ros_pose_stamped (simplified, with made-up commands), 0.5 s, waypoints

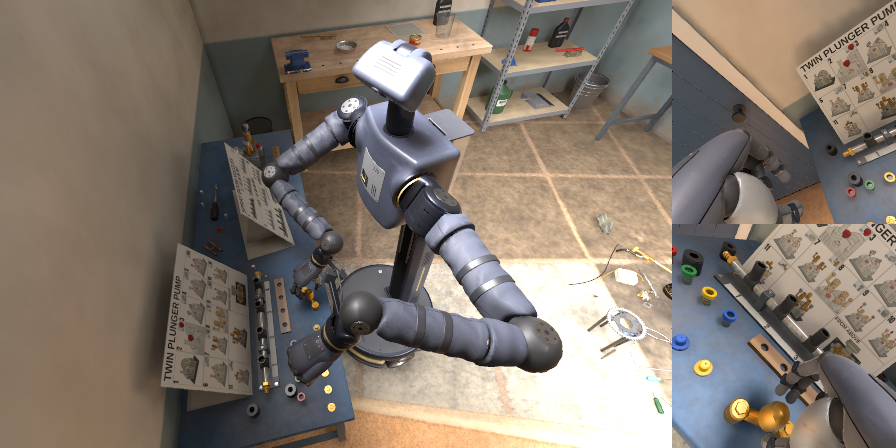R 380 90 867, 0 1 -100, 100 9 0, 41, tips 15 19 125, 24 75 125, 6 75 125, -10 41 66, -21 39 60. L 451 401 1152, 0 0 -100, -100 0 0, 11, tips 15 -28 125, 15 -65 126, 6 -43 74, -10 -40 66, -21 -39 60. Base. Camera 453 619 1860, -21 -60 -77, -93 37 -4
right_pose: {position: {x: 0.3802, y: 0.0902, z: 0.8670}, orientation: {x: -0.676, y: -0.737, z: -0.001, w: 0.003}}
right_gripper: {position: 0.0407}
right_thumb: {thumb_x: 0.0152, thumb_y: 0.0193, thumb_z: 0.1245}
right_index: {index_x: 0.0236, index_y: 0.0751, index_z: 0.1254}
right_middle: {middle_x: 0.0060, middle_y: 0.0748, middle_z: 0.1254}
right_ring: {ring_x: -0.0098, ring_y: 0.0407, ring_z: 0.0655}
right_little: {little_x: -0.0209, little_y: 0.0394, little_z: 0.0596}
left_pose: {position: {x: 0.4508, y: 0.4010, z: 1.1518}, orientation: {x: 0.707, y: -0.707, z: 0.001, w: 0.002}}
left_gripper: {position: 0.0109}
left_thumb: {thumb_x: 0.0155, thumb_y: -0.0285, thumb_z: 0.1245}
left_index: {index_x: 0.0151, index_y: -0.0654, index_z: 0.1258}
left_middle: {middle_x: 0.0065, middle_y: -0.0435, middle_z: 0.0739}
left_ring: {ring_x: -0.0097, ring_y: -0.0403, ring_z: 0.0659}
left_little: {little_x: -0.0214, little_y: -0.0390, little_z: 0.0597}
base: {forward: 0.0000, left: 0.0000, turn_left: 0.000}

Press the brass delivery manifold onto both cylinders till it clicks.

right_pose: {position: {x: 0.3802, y: 0.0902, z: 0.8574}, orientation: {x: -0.676, y: -0.737, z: -0.002, w: 0.003}}
right_gripper: {position: 0.0393}
right_thumb: {thumb_x: 0.0152, thumb_y: 0.0213, thumb_z: 0.1245}
right_index: {index_x: 0.0236, index_y: 0.0732, index_z: 0.1254}
right_middle: {middle_x: 0.0060, middle_y: 0.0728, middle_z: 0.1254}
right_little: {little_x: -0.0215, little_y: 0.0394, little_z: 0.0598}
left_pose: {position: {x: 0.4507, y: 0.4008, z: 1.1519}, orientation: {x: 0.707, y: -0.707, z: 0.001, w: 0.002}}
left_gripper: {position: 0.0110}
left_thumb: {thumb_x: 0.0154, thumb_y: -0.0284, thumb_z: 0.1245}
left_index: {index_x: 0.0150, index_y: -0.0651, index_z: 0.1258}
left_middle: {middle_x: 0.0064, middle_y: -0.0436, middle_z: 0.0740}
left_ring: {ring_x: -0.0097, ring_y: -0.0402, ring_z: 0.0660}
left_little: {little_x: -0.0213, little_y: -0.0390, little_z: 0.0598}
